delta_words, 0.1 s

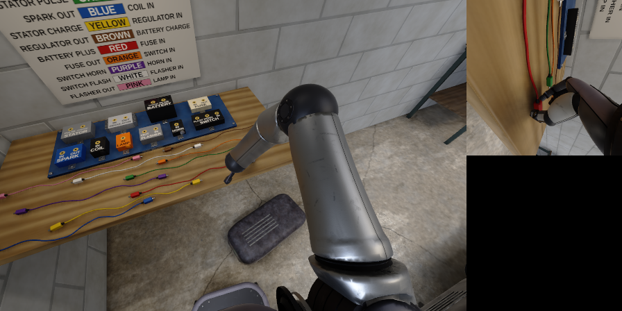R 69 601 471, 60 77 24, -37 0 93, 13, tips 13 22 105, 12 57 106, 5 37 62, -8 34 56. Base. Head -14 52. Camera 613, 0 78 62, 100 0 0

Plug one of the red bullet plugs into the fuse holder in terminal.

R right 0 close 8t500505500i501494500m500500500r500500500
